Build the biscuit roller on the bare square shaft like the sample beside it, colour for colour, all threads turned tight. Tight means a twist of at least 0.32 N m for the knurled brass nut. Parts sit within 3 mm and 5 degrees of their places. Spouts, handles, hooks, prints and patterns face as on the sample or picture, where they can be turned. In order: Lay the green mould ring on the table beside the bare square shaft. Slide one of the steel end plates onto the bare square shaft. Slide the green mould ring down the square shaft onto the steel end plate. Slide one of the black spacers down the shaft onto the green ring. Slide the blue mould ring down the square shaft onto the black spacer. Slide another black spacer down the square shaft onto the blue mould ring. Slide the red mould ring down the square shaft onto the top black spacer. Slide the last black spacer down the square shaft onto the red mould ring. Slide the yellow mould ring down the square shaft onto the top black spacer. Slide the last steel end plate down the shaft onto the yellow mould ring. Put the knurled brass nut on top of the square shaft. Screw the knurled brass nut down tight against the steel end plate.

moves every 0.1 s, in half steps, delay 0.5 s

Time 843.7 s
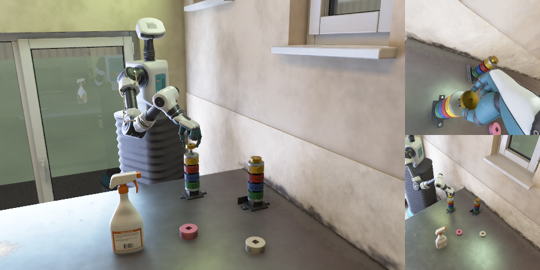C516 R482609598499600499599500486023t515520624i515572625m506545562r490543556l478542551e414601651

R500508504
R500506504
R501506502
R501506502
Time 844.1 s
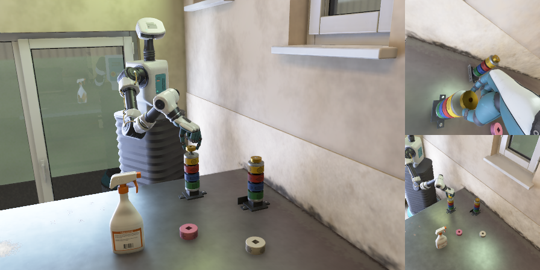C516 R482611599499600499599501486023t515520624i515572625m506545562r490543556l478542551e413602652

R499494503
hold
R501496502
hold
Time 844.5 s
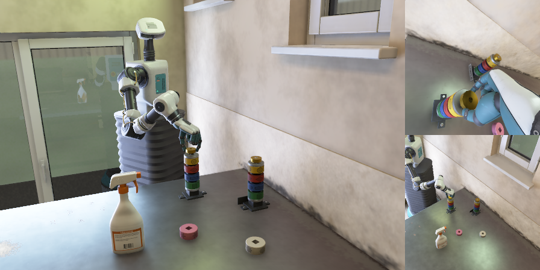C516 R482614599499600499599501486023t515520624i515572625m506545562r490543556l478542551e412603652

hold
hold
R499496503500542500500
R499496503500586500500t501519496i502481495
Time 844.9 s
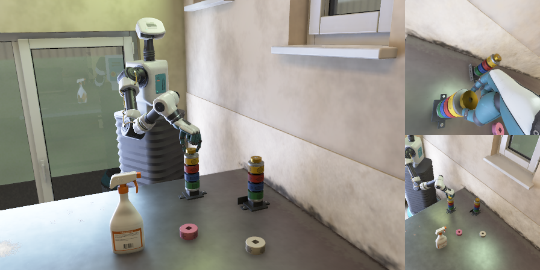C516 R482614599499600499599500486023t515520625i516572625m506545562r490543556l478542551e413603652

R499496503499608498500t501518496i502483495
R499496503499608498500t501517497
R499496503500610500500t501516497i501484496
R499496503498610501500
R499496503498612501500i501485497
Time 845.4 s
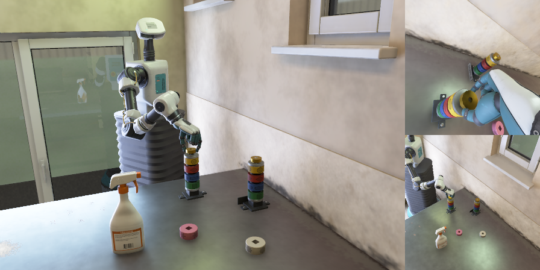C516 R482614598499600500597501477023t516520625i516571625m506545562r490543556l478542551e413604654

R499496503498612501500t501512498i501489498
R499496503498610501500t501504499i501496499
R499496503499594503500t500499500i500501500
R501496502499522503500t500497500i500503500
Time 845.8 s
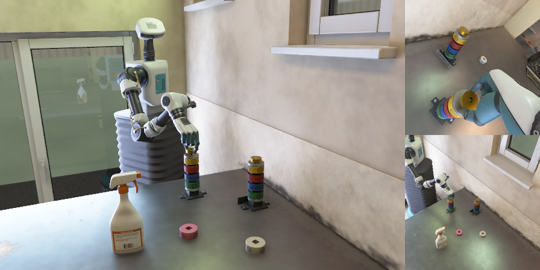C516 R482614598500600500564500423024t515519625i516571625m506545562r490543556l478542551e424612665

R501496502501440502500t501495500i500505500
R497496503500392500500i500506500m500499505r500499502l501498502
R497496503500382500500t501498500i500504500m500499506r500498506l500499503
R501496504500382500500m500501507r500499504l500498505
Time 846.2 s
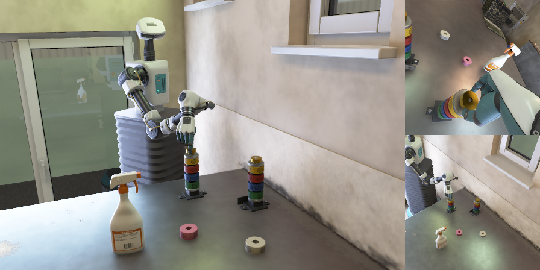C516 R482614599501600500483500401025t514519625i515572625m506545562r490543556l478542551e441608674

R503496503500384500500t500501500m500500506l500499504
R503496503500384500500m500500505r500500502
R501496504500386500500l501500502
R500496504502384499500m500500502r500500502
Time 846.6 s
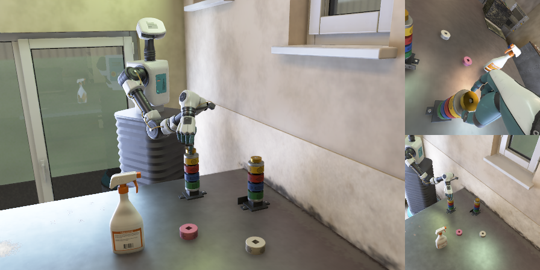C516 R482614598500600500503500400032t515514624i515577625m506544564r490542557l478541552e437610673

R500496504503380501500t500504500i500496500r500499504l501500502
R499494503502382499500t500505500i500495500
R500494504502386499500t500505500i500495500
R500494504501448497500t500504500i500495500
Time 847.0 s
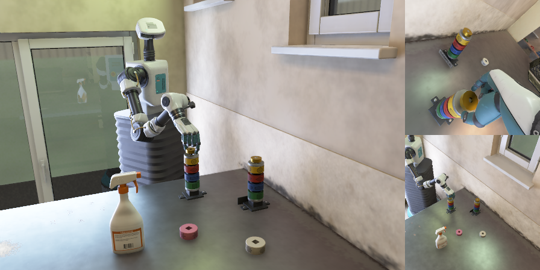C516 R482614598499600499575500434032t515514624i515579625m506544572r490541561l478539557e419610662

R501494504499532498500t500504500i500499500
R497496503500596500500i500497499
R497496503499616498500t501509498i501492498m500500498r500500498l500500499
R500496504499618498500t503513497i502486497m500500497r500500497l500500497
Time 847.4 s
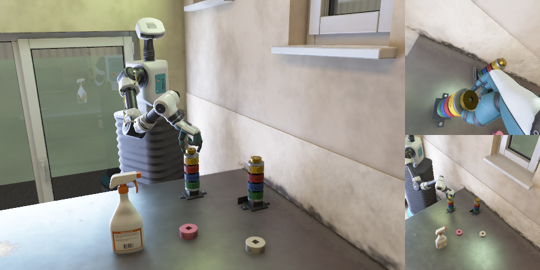C516 R482614599498600499600502509028t515517624i515576625m506544574r490540566l479539559e415600650

R501496504499618498500i502485497m500500497r500500497
R501494504499618498500t503513498i501485497m500500497r500500497l501501497
R501494504497616499500m500500497r500500497
R501494504498616501500m500500497r500500497l501501498
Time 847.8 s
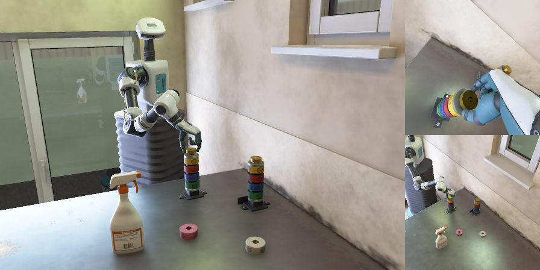C516 R482614599499600500600501504025t514519625i515574625m506544574r490540566l479539559e414600651

R501494504498618501500m500500497r500500497l500500498
R501494504498622501500t502508499i501493499m500500499r500500499l500500499
R501494504498622501500t500501500i500499500m500500502r500500501l500500501
R501494504499580503500t500498500i500502500
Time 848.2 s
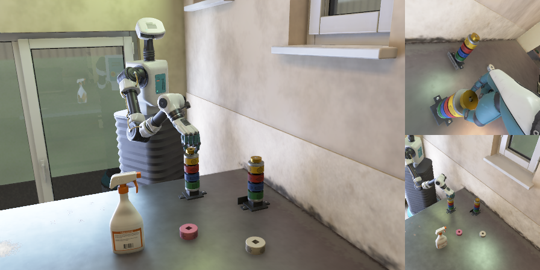C516 R482614598500600501571500430023t514520624i515572625m506544570r490540563l479540556e419611662

R501494502499492503500t501496500i500504500
R498496501501418502500t501496500i500504500r500500501
R496496501500386500500
R499494503500382500500m500500502r500500502l500500502
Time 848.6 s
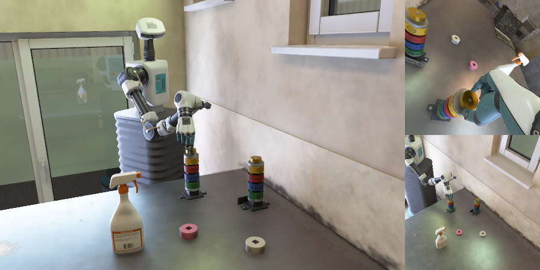C516 R482614599501600500498500400023t514519624i515572625m506544567r490540560l479540554e437610673

R501494504498382501500t501499500i500501500m500500503r500500502
R504496505500382500500m500500504r500500502
R502498506500384500500i500501500r500500502l500500502
R500496504502384499500r500500502
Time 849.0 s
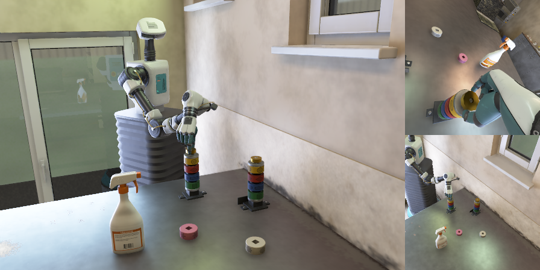C516 R482614598500600500491500400029t514516624i515576625m506544569r490540561l479541555e439609673

R500496504502384499500r500500502
R499494503503382501500t500505500i500495500l501499502
R501496502502382499500
R501494504502394499500t500505500i500495500
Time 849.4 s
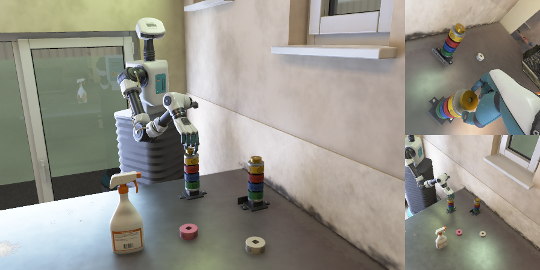C516 R482614598499600499566500425031t514514624i515578625m506544572r490540563l478540557e421611664

R500494506501434497500t500504500i501500500
R500494506499474498500t500501500
Rt500505499i501495499l500500499
R499496503500500500500t500511498i501489498m500500497r500500497l500500497
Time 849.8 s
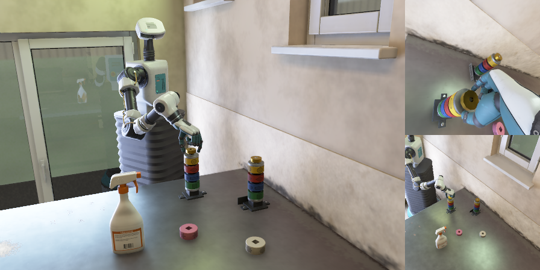C516 R482614599498600499600502496030t515515624i515578625m506544574r490540566l479540559e413602652

Rt500515497i501486497
Rm500500497r500500497l501500497
R501496502500528500500i501486497m500500497r500500497l501500498
R500496500498570501500i501487498m500500497r500500497l500500498
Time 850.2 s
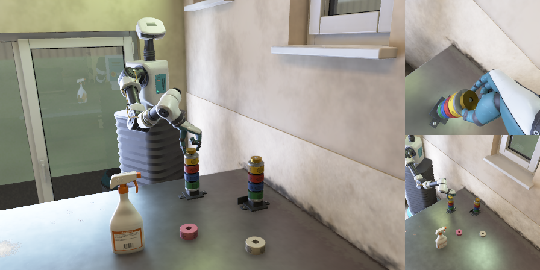C516 R482614599500600500589500545026t515518625i515575625m506544574r490540566l479539560e421593647

R498496501498604501500m500500497r500500497l500500498
R498494501499616498500m500500497r500500497l500500498
R500496500499618498500
R501496502499618498500t501514497m500500497r500501498l500501498
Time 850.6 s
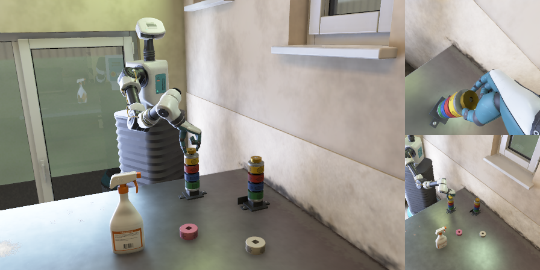C516 R482614599500600500589500545023t516520624i515572625m506544571r490540563l479540557e421593647

R501494502498616501500
R498496501498614501500
R498496501498616501500m500501498r499501499l500501499
R499496503500616500500
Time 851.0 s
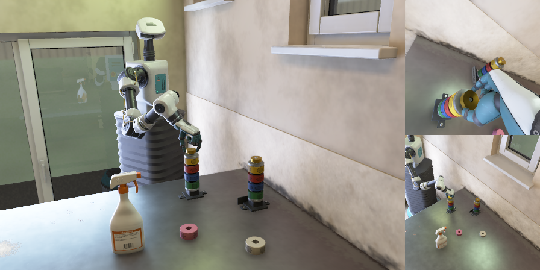C516 R482614599499600500599501485023t515520624i515572625m506544567r490539560l479540554e412603653

R499496503501618502500t500509499i501493499m500500499r500501500
R499496503501620502500t500502500i500499500m500499501r501500500l500499500
R499494503499586503500t500498500i500502500r501499501
R499494503499500503500t501497500i500504500
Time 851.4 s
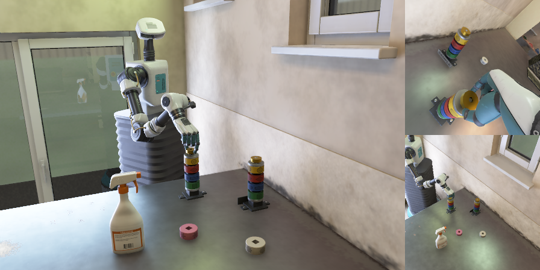C516 R482614599500600500557500418023t515519624i515571625m506544564r491540558l479541552e423612666

R499496503501422502500t501495500i500506500m500500502r500499502l500500502
R497496503501386502500i500505500m500500506r499500503l501499503
R500496504500380500500t500498500m500499507r499499503l500499502
R501496504500380500500t500501500m500500506r499501505l501499505
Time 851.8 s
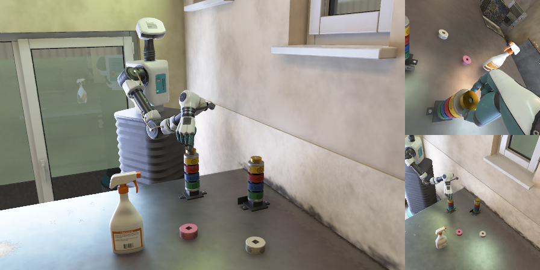C516 R482614599501600500490500401024t515519624i515572625m506545563r490541557l478541552e441608674

R504498505500384500500t500501500m500500505
R502496506500384500500r500501503
R502496506502384499500r500500502l500500502
R500496504502380499500
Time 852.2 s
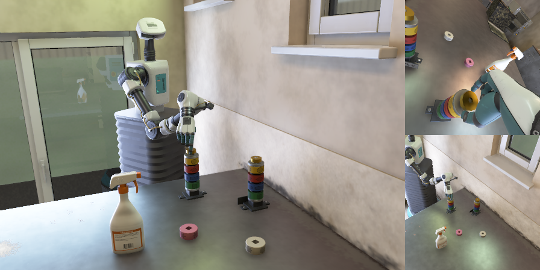C516 R482614598499600500508500400032t515514624i515578625m506544566r491540559l478540553e436611672

R500496504502380499500t500505500i500495500r500500501
R500494504502382499500
R501494504502398499500t500505500i500495500
R501494504501474497500t500504500i500495500
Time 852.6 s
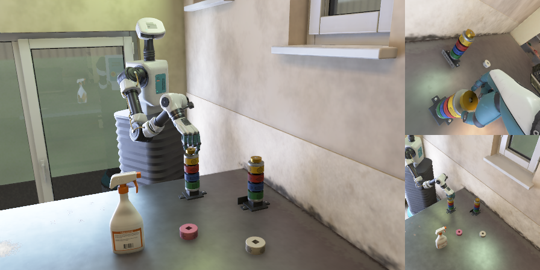C516 R482614598499600499578500437032t515514624i515579625m506543573r490540564l479539558e418610661

R500496504499556498500t499500500i500499500
R496496506499606498500t500506499i501495499m500500499r500500499
R498494505499616498500t502512498i501490498m500500497r500500497l500500497
R501496502499618498500t502514497i501486497l501500497
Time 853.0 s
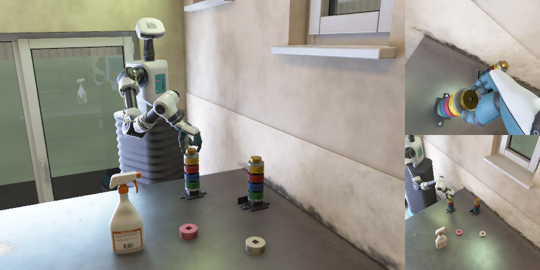C516 R482615599498600499599502515027t515518625i515575625m506543574r490540566l479539559e416599650

R503496501499616498500t502512498i501485497m500500497r500500497
R501494502497616499500t502514498i501484497m500500497r500500497l501501498
R501494502498616501500t502514497i501485497m500500497l501501498
R499494503498616501500t502515497m500500497r500500497l500500498
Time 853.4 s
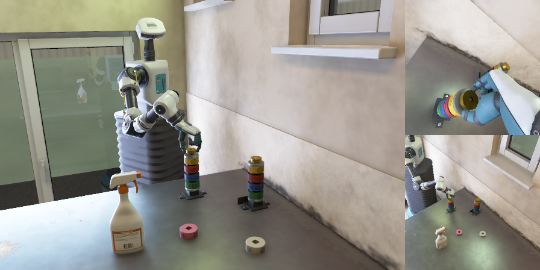C516 R482614599499600500600501497024t514519625i515574625m506543574r490540566l479539559e413601651

R499496503500618500500t502514497i502488497m500500497l500500498
R499496503500620500500t501506499i501495499m500500499r500500499l500500499
R501494502499618503500t500499500i500501500m500500502r500500501l500500501
R501494504499554503500t500498500i500503500
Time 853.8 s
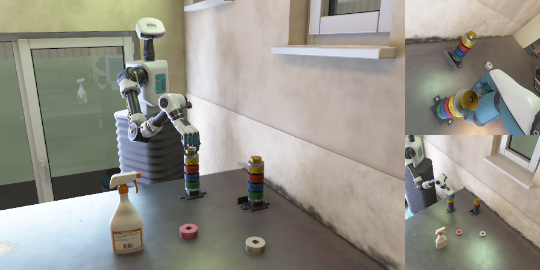C516 R482615599500600500567500426023t515520624i515572625m506544570r490540562l479539556e420611663

R501494504499464503500t500496500i499505500
R497496503501402502500t501495500i500506500m500500502r500500502l501500502
R497496503501382502500t500497500m500500504l500500503
R501496502501380502500i500502500m500500504r500500502l500500504
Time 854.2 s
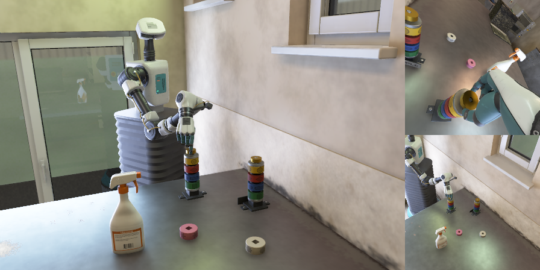C516 R482615599501600500491500400023t515519624i515572625m507544566r490540559l479540554e439610673

R503496503500382500500m500500503r500500502l500500502
R504496505500384500500m500500502r500500502l500500501
R502496506500386500500r500500502l500500501
R500498504503382501500t500501500r500500502
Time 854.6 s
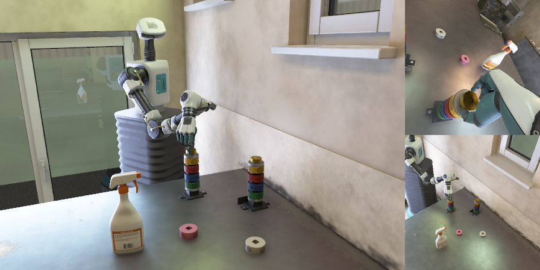C516 R482614599500600500496500400030t515515624i515577625m507544569r490540561l479540555e438610673

R499496503503380501500
R499496503502382499500t500505500i500495500
R501494504502384499500t500505500
R501494504504404499500t500505500i500495500
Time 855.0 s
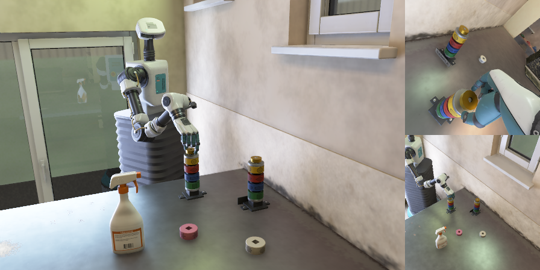C516 R482614598499600499570500429032t515514624i515579625m506543573r490540564l479540558e420611663

R502494506502446499500t500504500i500495500
Rt500499500i500495500
Rt499503500i500497500
Rt500509498i501492498m500500498r500500498l501500498
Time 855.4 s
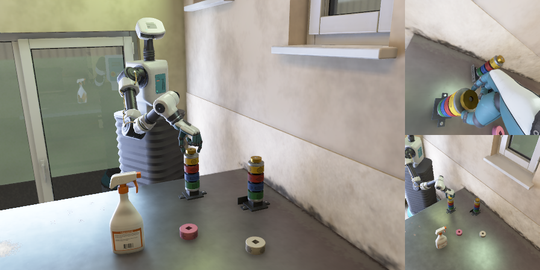C516 R482615599498600499600502503030t515515624i515578625m506543574r490540566l478540559e414601651

R499496503500506500500t501511498i502491498m500500497r500500497
R498496501500540500500t500506499i501494499m500500497r500500497l501500497
R498496501499582498500i501495499m500500497r500500497
R497496503499610498500m500500497r500500497l500500498
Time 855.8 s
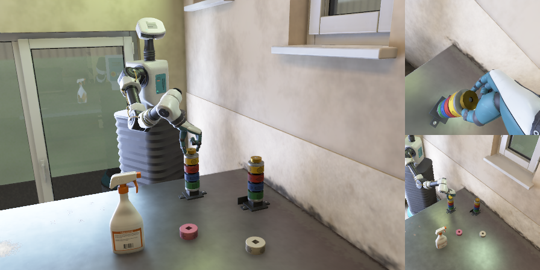C516 R482614599499600499589501545025t516518625i515573626m507543574r490540566l478540559e421593647

R499496503499618498500t500506499i500494499m500500497r500500497l500500498
R501496502499618498500t501507499i500491499m500500497l500500498
R501494502499616498500t502508499i501489498m500500497r500501498l500501498
R501494502498614501500t502511499i501488498m500500497r500501498l500501498
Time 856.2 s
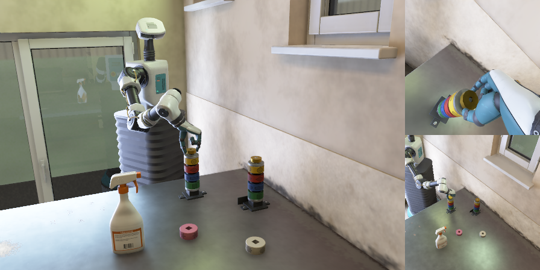C516 R482615599499600500593501536023t515520624i515573625m507543571r490540563l479540557e419595648

R499496503498614501500t502513498i502488498l500501498
R499496503498616501500t501514497i501487497m500501498r499501498l500501498
R499496503500620500500i501488497
R499496503501620502500t501506499i500494499r500501500
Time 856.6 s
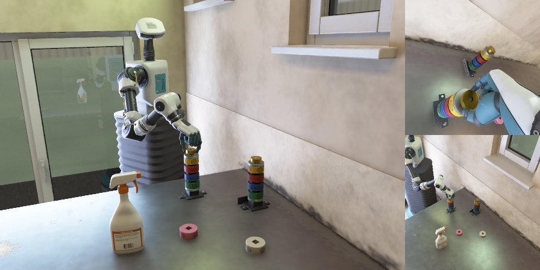C516 R482615599500600500591500459023t515520624i515573625m507544567r490540560l479540554e413607656

R499494503499620503500t500499500i500501500m500499501r501499501l500499501
R499494503499562503500t500498500i500503500
R501496502499472503500t500496500i500505500
R496496501501406502500t500495500i500506500m500500503r500500502l500500502
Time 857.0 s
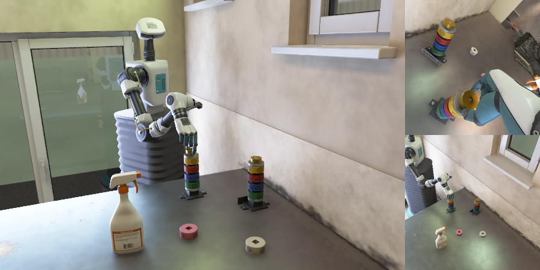C516 R482615599500600500535500406023t515520624i516572625m507544564r490541557l478541552e429612670

R497496503500382500500t500496500i500504500m500500506r499500504l501498503
R500496504500380500500t500499500m500500506r499499504l501499505
R503496503500382500500m500500506r500500502
R503496503500384500500t500501500r500500502l500500503
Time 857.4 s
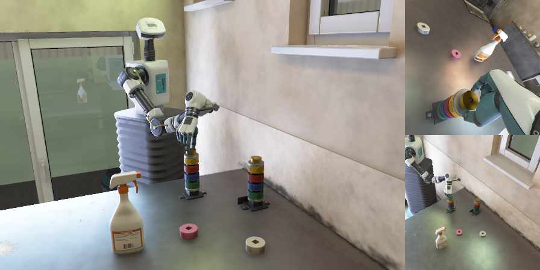C516 R482615599500600500465500406026t515518624i515574625m507544564r491540558l478541552e444606674

R502496506500384500500r500500502
R500496506502382499500m500500501r500500502l500500502
R500496504502382499500r500500502
R500494504502382499500t500505500i500495500r500500502
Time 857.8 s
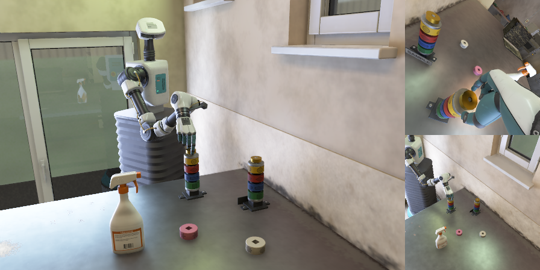C516 R482615598499600500535500406033t515513624i515579625m507543570r490540561l479539556e429612669

R501494504502382499500
R501494504502416499500t500505500i500495500
R501494504501500497500t500504500i500499500
R498496505499574498500t500501500i500499500
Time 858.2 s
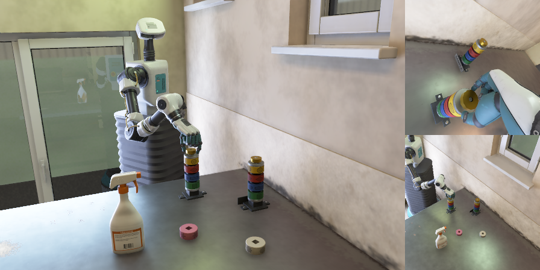C516 R482615599499600499592501460032t515514624i515579625m507543573r490540564l479539559e414607657

R496496506499610498500t501506499i501494499m500500499r500501499l500500499
R498494505499618498500t501511498i501488498m500500497r500500497l501500497
R501496502499618498500t501513498i501485497
R503496501499616498500t501511498m500500497r500500497l501500497
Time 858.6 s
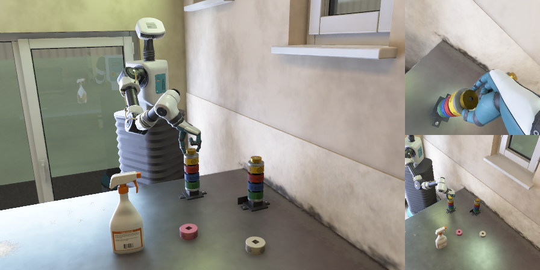C516 R482615599499600499594501533025t515518624i515575625m507543574r490540566l479539560e419595648

R501496502498616501500t502513498i502485497m500500497r500500497
R499494503498616501500t502514497m500500497r500500497l500500498
R499496503498618501500m500500497r500500497l500500498
R499496503498618501500t501511498i501489498
